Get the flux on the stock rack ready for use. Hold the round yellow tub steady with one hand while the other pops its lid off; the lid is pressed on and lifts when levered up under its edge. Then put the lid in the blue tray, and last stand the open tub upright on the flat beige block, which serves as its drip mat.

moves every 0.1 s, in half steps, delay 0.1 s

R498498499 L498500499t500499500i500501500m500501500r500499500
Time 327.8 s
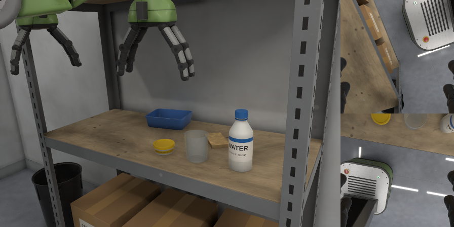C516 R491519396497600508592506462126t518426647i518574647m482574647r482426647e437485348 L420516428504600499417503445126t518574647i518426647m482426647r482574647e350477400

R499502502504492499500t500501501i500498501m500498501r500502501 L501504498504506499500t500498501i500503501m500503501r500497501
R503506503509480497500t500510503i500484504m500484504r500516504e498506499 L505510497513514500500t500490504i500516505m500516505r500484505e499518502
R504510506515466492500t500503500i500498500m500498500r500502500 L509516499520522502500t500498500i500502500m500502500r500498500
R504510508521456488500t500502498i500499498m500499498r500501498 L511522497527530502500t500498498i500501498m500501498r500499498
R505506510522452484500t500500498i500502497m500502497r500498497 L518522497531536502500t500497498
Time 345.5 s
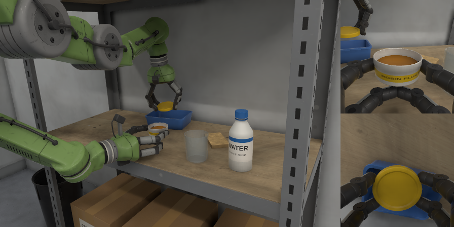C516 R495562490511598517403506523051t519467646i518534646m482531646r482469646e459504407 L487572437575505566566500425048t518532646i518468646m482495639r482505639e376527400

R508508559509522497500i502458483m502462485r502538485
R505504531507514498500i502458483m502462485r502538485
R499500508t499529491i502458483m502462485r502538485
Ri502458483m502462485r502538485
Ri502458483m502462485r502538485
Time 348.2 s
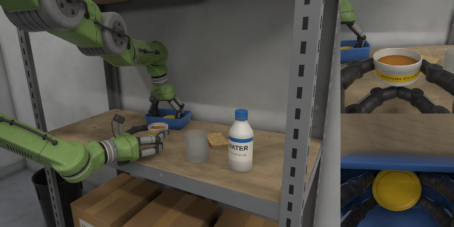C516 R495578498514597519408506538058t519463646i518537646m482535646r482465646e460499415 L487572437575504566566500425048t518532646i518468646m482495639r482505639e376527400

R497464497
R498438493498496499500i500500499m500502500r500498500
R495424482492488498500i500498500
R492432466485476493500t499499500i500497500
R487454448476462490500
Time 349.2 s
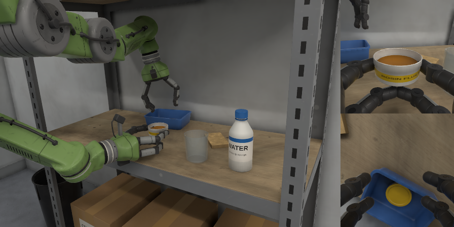C516 R491559478522598498403521485067t519458646i518542646m482542646r482458646e453503404 L487572437575504566566500425048t518532646i518468646m482495639r482505639e376527400

R482488431464452488500
R482488431462452488500
R483488429462454488500
R483490429462456488500
R483490427460456487500
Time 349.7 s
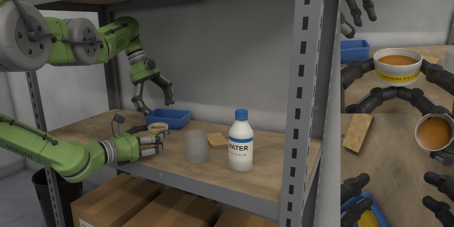C516 R487555459537591481423518439069t518457646i518542646m482543646r482457646e445502394 L487572437575504566566500425048t518532646i518468646m482495639r482505639e376527400

R485494428461456485500
R489498425461456485500
R498510434468464490500
R515526454481480494500
R526536471490492497500
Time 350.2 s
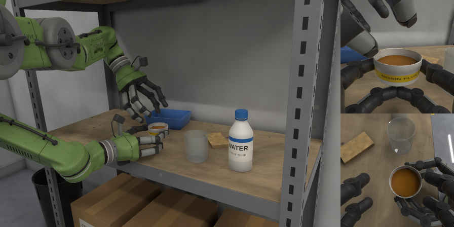C516 R485556440556578472453502412069t518457646i518542646m482543646r482457646e440504381 L487572437575504566566500425048t518532646i518468646m482495639r482505639e376527400

R528538479
R519528487
hold
hold
R499498497
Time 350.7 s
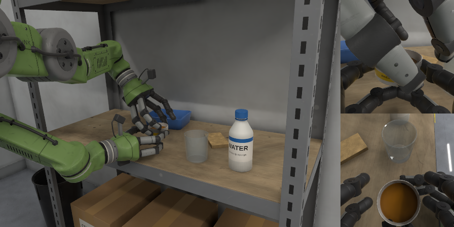C516 R491563437557577471454500411069t518457646i518542646m482543646r482457646e441507379 L487572437575505566566500425048t518532646i518468646m482495639r482505639e376527400

hold
Rt500506500i500494500m500494500r500506500 Lt500464486i500549477m500519489r500481489
Rt500512500i500488500m500488500r500512500 Lt500469489i500543483m500513493r500487493
Rt500512500i500488500m500488500r500512500 Lt500472491i500538486m500510496r500490496
Rt500503500i500496500m500496500r500504500 Lt500474493i500536488m500507497r500493497
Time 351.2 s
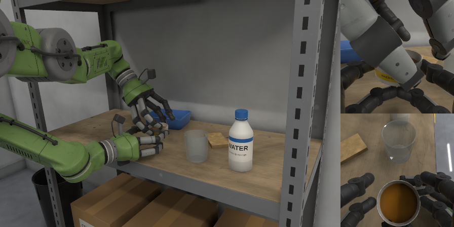C516 R491563436557577471454500411049t518468646i518533646m482535646r482466646e441507379 L487572437575504566566500425049t518532646i518467646m482495640r482505640e376527400

Rt500508498i500486497m500484497r500515497 Lt500476493i500534489m500505497r500495497
Rt500518495i500472491m500469491r500531491 Lt500477494i500532490m500504498r500496498
Rt500525491i500464485m500458484r500541484 Lt500478495i500530491m500503499r500497499
Rt500516494i500477490m500460485r500539485 Lm500502499r500498499
Rt500486505i500521508m500494500r500505500 Lt500478494i500529491
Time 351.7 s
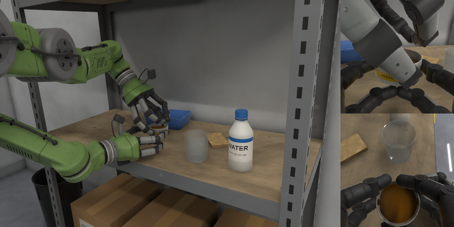C516 R491563436557577471454500411000t518490640i518501636m482533646r482467646e441507379 L487572437575504566566500425050t518533647i518467646m482494641r482506641e376527400

Ri500527511m500493500r500506500 Lt500479494i500528492m500501499r500499499
Rt500486505m500492500r500508500 Lt500480495i499526493m500501500r500499500
Rm500489500r500509500 Lt500481495m500499500r500501500
Rm500488499r500511499
Rm500487498r500512498 Lt500490498i500513498
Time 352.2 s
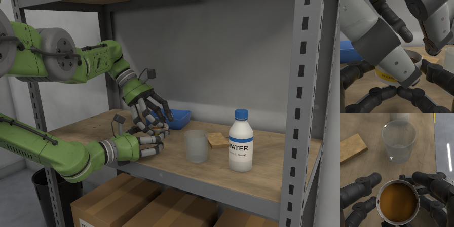C516 R490562436557577471454500411039t518472646i518528646m482534648r482466648e441507379 L487572437575505566566500425051t518534647i518466647m482492641r482508641e376527400

Rm500486498r500513498 Lt500499500i500501500m500501500r500499500
Rm500485498r500514498 Lt500501500i500499500m500499500r500501500
Rm500484497r500515497 Lt500501500i500499500
Rm500483497r500516497 Lt500501500i500499500m500498500r500502500
Rm500482496r500518496 Lt500502500i500498500m500497501r500503501
Rm500481496r500519496 Lt500507500i500493500m500484504r500516504
Rm500480495 Li500494500m500477505r500523505
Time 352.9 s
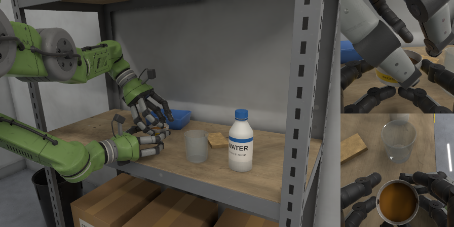C516 R491563436557577471454500411039t518472646i518528646m482534648r482466648e441507379 L487572437575504566566500425057t518537647i518464647m482489641r482511641e376527400

Rm500479495r500521495 Lt500503500i500497500m500479504r500521504
Rm500478494r500522495 Lt500498500i500501500m500486502r500514502
R504498506m500477494r500523494 L492500493t500502500i500497500m500488501r500512501
R516494516m500476494r500524494 L477500480t500503499m500490500r500510500
R530492524500496500500m500476493r500525493 L462498467t500502499i500498499m500493500r500507500
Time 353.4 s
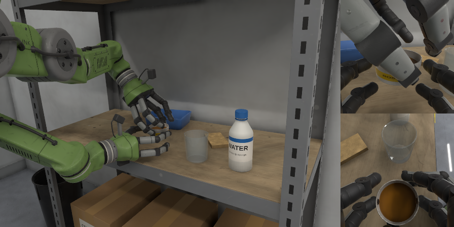C516 R492563437557577471454500411039t518472646i518528646m482533648r482466647e442507381 L486572436575505566566500425067t518542647i518458647m482462647r482538647e374527400

R545490531500488500500m500475493r500526493 L452498459i500499500
R553492530500480500500m500474492 L454496460
R555494524500472500500m500473492r500527492 L460494466
R555496518501468498500m500472491r500528491 L467492472
R554496515503466499500m500471491r500529491 L471492474
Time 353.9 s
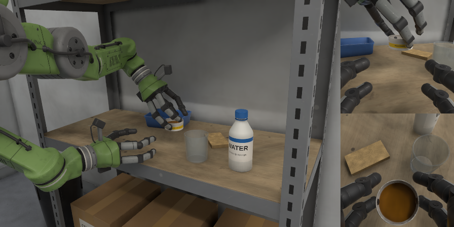C516 R505561445560577480469499405039t518472646i518528646m482533647r482466647e446508383 L475571426575505566566500425070t518543646i518457647m482458646r482542646e364526399

R553496517502466501500r500530491 L473490474
R553496517500466500500m500470490r500531490 L472490476500502500500
R548496513501470498500m500469489r500532490 L475490479
R541496511501474498500m500468489 L480492483
R527498507501482498500m500467488r500533489 L487494487
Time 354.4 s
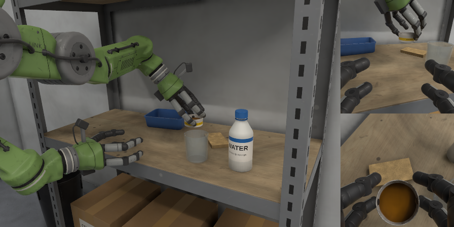C516 R520561450564577498498499400039t518472646i518528646m482533647r482467647e449510380 L468569420576505565565500424070t518543646i518457647m482458646r482542646e358525400

Rm500466488r500534488 L494496494
R500498500502498501500r500535488
Rm500465487r500536487
Rm500464487r500537487
R503500499500498500500m500463486
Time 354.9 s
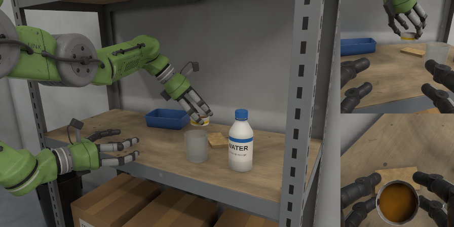C516 R522561451564577502504500400039t518472646i518528646m482533647r482467647e450510379 L467569419576505565565500424070t518543646i518457647m482458646r482542646e358525400

R523512501500490500500r500538486
R547528503500482500500m500462485r500539485
R558542504500480500500m500461485r500540485
R553550505502480501500r500540484
R532542504503486499500m500460484r500541484
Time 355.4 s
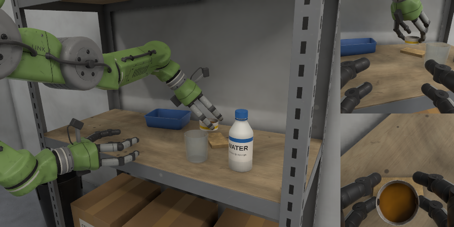C516 R532568452563577510516499401039t518472646i518528646m482533647r482467647e455513379 L467569419576505565565500424070t518543646i518457647m482458646r482542646e358525400

R510530501t500496500i500504500m500463485r500539485
R499516497t500491500i500509500m500468488r500533488
Rt500488500i500512500m500473490r500529490
Rt500491500m500474490r500527490
Rm500475491r500525491
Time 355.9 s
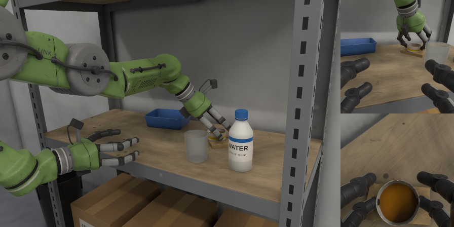C516 R535574452563577513520500402059t518462646i518537647m482534646r482468647e455515379 L467569419576505565565500424070t518543646i518457647m482458646r482542646e358525400

Rm500475492r500524492
Rm500477493r500522493
Ri500501500m500478494r500521494
Rm500479494r500519494
Rm500480495r500518495
Rm500482495r500517495
Rm500483496r500516496
Rm500484497r500514497
Rm500486497r500513497
Rm500487498r500512498
Rm500488498r500510499
Rm500490499r500509499
Rm500491499r500508499
Rm500492499r500507499
Rm500494499r500506500
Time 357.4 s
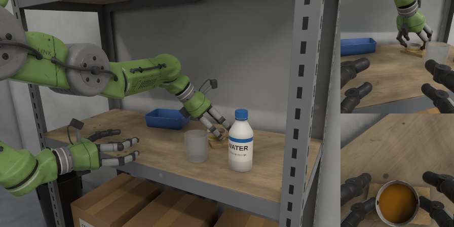C516 R535574452563577513520500402065t518459646i518541646m482534646r482466646e455515379 L467569419576505565565500424070t518543646i518457647m482458646r482542646e358525400

Rm500495500r500505500
Rm500496500r500504500
Rm500497500r500503500
Rm500498500r500501500
Rm500499500r500501500
Rm500501500r500499500
Rm500502500r500499500
Rm500503500r500498500
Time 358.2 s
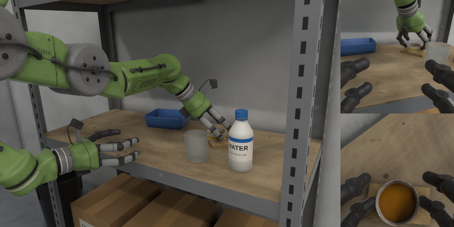C516 R535574452563577513520500402065t518459646i518541646m482537646r482463646e455514379 L467569419576505565565500424070t518543646i518457647m482458646r482542646e358525400

Rm500504500r500497500
Rm500504500r500496500
Rm500503500
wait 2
R486482498t500495500i500505500m500505500r500495500
R470464495m500506500r500494500
R454450493t500496500
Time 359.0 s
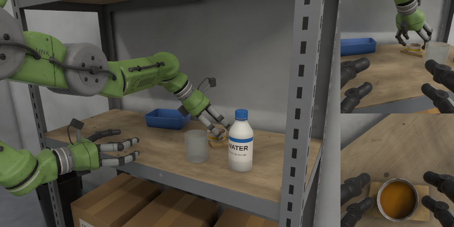C516 R532570452563577514521500402072t518456647i518544647m482544647r482456647e453514377 L467569419576505565565500424070t518543646i518457647m482458646r482542646e358525400

R442440496
R435434498
R434436497
R442444498497502501500
R454454500
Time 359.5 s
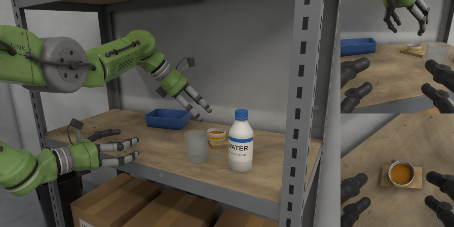C516 R516554451563577513520500402075t518454647i518545646m482546646r482454646e446510372 L466569419576505565565500424070t518543646i518457647m482458646r482542646e358525400

R473474500
hold
hold
R498500499
hold
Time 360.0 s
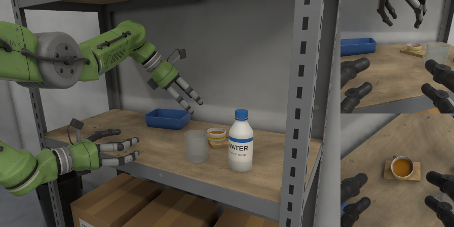C516 R513551451562577512520500402075t518454647i518545646m482546646r482454646e445509372 L467569419576505565565500424070t518543646i518457647m482458646r482542646e358525400

R498498499
hold
hold
hold
hold
